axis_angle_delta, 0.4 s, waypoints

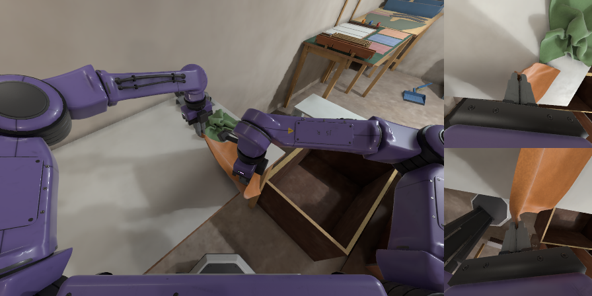R 367 -70 972, 0 0 -100, 87 -49 0, 5. L 573 83 968, 1 -1 -100, 60 -80 1, 7. Base. Head 0 52. Camera 126 0 1427, 62 0 -78, 0 -100 0

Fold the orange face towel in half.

right position: 0.4 1.4 5.6; rotation: 0.01 0.02 1.00 10.6; gripper: 0.7
left position: -3.1 5.3 5.6; rotation: 0.03 0.04 1.00 12.1; gripper: 0.7
base: 0.0 0.0 0.0
head: 0.1 0.0
